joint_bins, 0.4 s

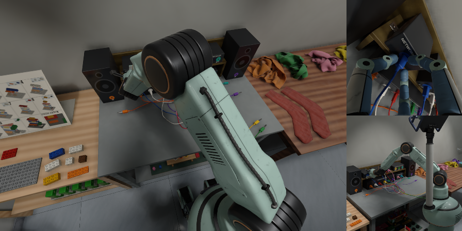R joints -27 42 92 54 -34 25, 681 246 166, 88 -3 -48, 19 -89 41, 25, tips 0 -23 146, 14 8 145, -20 11 146. Torso joints 260. Base. Head -15 58. Camera 40 192 714, 51 -14 -85, -26 -97 0

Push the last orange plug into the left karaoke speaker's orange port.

127 126 130 128 127 128 45 128 128 128 128 128 129 129 128 128 128 128 128 128 128 128
